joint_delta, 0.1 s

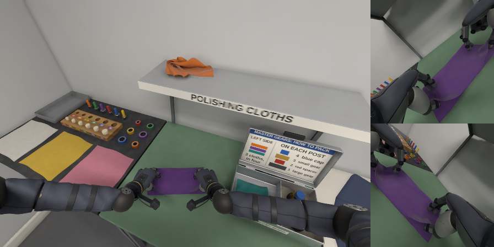R joints 39 36 -87 103 -12 -54 82, 483 -65 27, 25 7 -97, 92 28 26, 33, tips 15 24 126, 26 72 128, 7 72 127, -10 41 61, -21 39 55. L joints 59 45 -114 105 -16 -48 104, 486 140 27, 24 -8 -97, -92 29 -26, 33, tips 15 -25 126, 26 -72 128, 6 -73 126, -10 -40 60, -22 -40 55. Torso joints 804. Head 0 43. Camera 133 0 721, 73 0 -68, 0 -100 0

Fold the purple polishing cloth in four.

R499502501506500496499538t500479498i498517497m500518498r500499505l500500502 L499503500506499496499538t500522499i498483498m500483499r500500506l501501504
